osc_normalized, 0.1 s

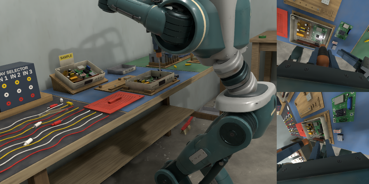R 344 -183 118, 0 67 -74, 0 -74 -67, 19. L 350 -95 173, -2 0 -100, 9 -100 0, 29. Base. Camera -393 971 376, 61 -73 -31, -78 -62 -8

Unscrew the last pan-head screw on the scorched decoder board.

[0.000, 0.000, 0.000, 0.000, 0.000, 0.000, 0.65, 0.001, 0.004, 0.000, 0.006, 0.003, 0.355, 1.00, 0.000, 0.000, 0.000]
